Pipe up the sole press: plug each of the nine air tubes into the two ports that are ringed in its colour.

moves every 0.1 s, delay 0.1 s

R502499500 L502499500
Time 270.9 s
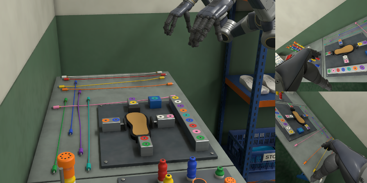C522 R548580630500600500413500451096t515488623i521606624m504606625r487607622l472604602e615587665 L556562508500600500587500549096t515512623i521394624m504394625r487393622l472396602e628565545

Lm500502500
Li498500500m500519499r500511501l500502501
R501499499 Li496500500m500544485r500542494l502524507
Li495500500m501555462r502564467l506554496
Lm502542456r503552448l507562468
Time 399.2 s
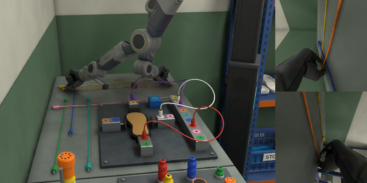C522 R536647630575564518485489598005t511534623i515564626m506544574r490540566l479539560e522554635 L412646611423564495515510402006t512467623i515436626m506456573r490460565l478461559e508573551

Rt508491502 Lt506507502
R502503499t509491502i500499500 Lt506507502
R502504499 Lt507507502
Rt511490503e500500497
Ri500499500 Lt508506501
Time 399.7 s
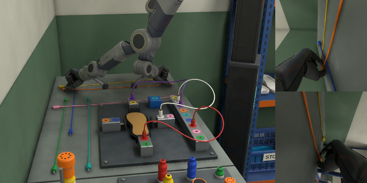C522 R536647630575563518485489598006t511533623i515564626m506544574r490540566l479539560e522554635 L412646612423564495515510402008t513469624i515437626m506456574r490460566l478461559e508573551

Rt512489502i500498499 L502504497
Rt513489502
Rt513492502i500497499 Lt507504501i500502499
Rt506500501i500496500 Lt503497501i501507500
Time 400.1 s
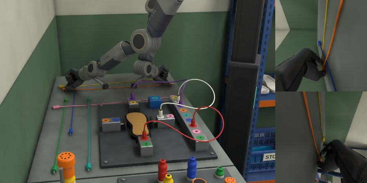C522 R536647630575563518485489598006t511533623i515563625m506544574r490540566l479539560e522554634 L412646612423564495515510402008t513470624i515437626m506456574r490460566l478461559e508573551

Rt505502501 Lt502496500i501506500
Rt504503501i500496500 Lt502495500i500505500
Rt504504501i501494500 Lt503498500i500503499
Rt504504500i501493499 Lt504493498i502510497m500500499r500500499l501500499
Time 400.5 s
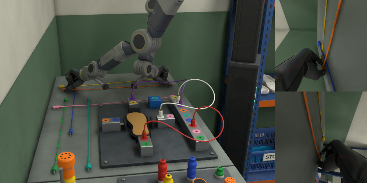C522 R536647630575563518485489598003t511535624i515563626m506544574r490540566l479539560e522554634 L413646611423564495515510402003t512467624i516441626m506456574r490460566l478461559e508573551

Rt504506500i501491499 Lt505487496i503516494m500500497r500500497l501500497
Rt504505499i501492498 Lt505483494i503519492
Rt505511496i502486495m500500498r500500498l500500498 Li503518493m500500497r500500497
Rt506517493i504481492m500500497r500500497l501500497 Lm500500497r499500497l500500498
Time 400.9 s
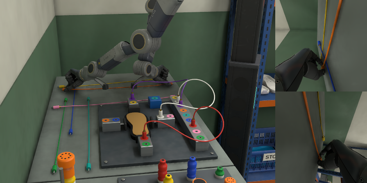C522 R536646630575563519485489598001t511536625i515561627m506544574r490540566l479539560e522554634 L412646611423564495515511402001t512466624i516443626m507456571r491460563l479461557e508573551

Rt506517494i504480492m500500497 Lm500500497l501500498
R503503500t505516495m500500497r500500497l501501497 L502502498m500500497r500500497l501499498
Rm500500497r500500497 L502501498m500500497r500499497l500499498
R502501499t504515495m500500497l500500498 L502500499
